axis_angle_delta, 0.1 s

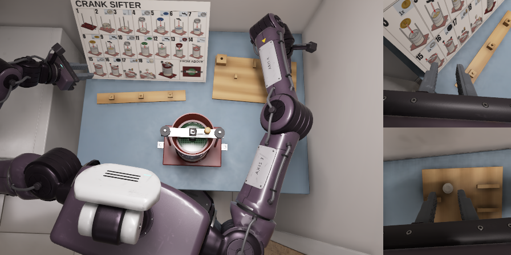R 671 -239 66, 10 -32 -94, -95 -31 0, 34. L 401 377 125, 52 -36 -78, -57 -82 0, 29. Base. Camera 115 -102 1109, 22 9 -97, 35 -94 0

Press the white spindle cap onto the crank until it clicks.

right position: 0.0 -0.3 -1.3
left position: 0.0 0.0 0.0
base: 0.0 0.0 0.0
